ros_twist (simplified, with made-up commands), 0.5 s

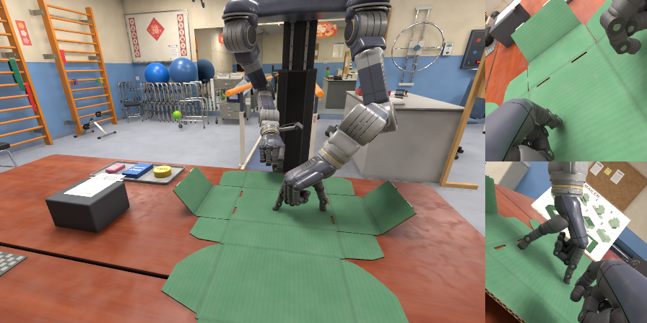R 363 -28 745, 45 10 -89, 87 20 46, 31, tips 16 14 107, 16 78 108, 6 44 74, -10 40 66, -21 39 59. L 503 39 728, 2 2 -100, -19 98 1, 70, tips 15 10 123, 15 -105 124, 6 -44 74, -10 -40 66, -22 -39 60. Base. Camera 1011 24 1052, -90 -22 -38, -24 97 -2

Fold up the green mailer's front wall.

right_twist: {linear: {x: 0.004, y: 0.001, z: 0.010}, angular: {x: 0.00, y: 0.00, z: 0.00}}
right_gripper: {position: 0.027}
right_thumb: {thumb_x: 0.001, thumb_y: 0.004, thumb_z: -0.001}
right_index: {index_x: 0.000, index_y: 0.000, index_z: 0.000}
right_middle: {middle_x: 0.000, middle_y: 0.000, middle_z: 0.000}
right_ring: {ring_x: 0.000, ring_y: 0.000, ring_z: 0.000}
right_little: {little_x: 0.000, little_y: 0.000, little_z: 0.000}
left_twist: {linear: {x: -0.001, y: 0.000, z: 0.000}, angular: {x: 0.00, y: 0.00, z: 0.00}}
left_gripper: {position: 0.055}
left_thumb: {thumb_x: 0.000, thumb_y: 0.000, thumb_z: 0.000}
left_index: {index_x: 0.002, index_y: -0.009, index_z: -0.001}
left_middle: {middle_x: 0.000, middle_y: 0.000, middle_z: 0.000}
left_ring: {ring_x: 0.000, ring_y: 0.000, ring_z: 0.000}
left_little: {little_x: 0.000, little_y: 0.000, little_z: 0.000}
cmd_vel: {linear: {x: 0.000, y: 0.000}, angular: {z: 0.000}}
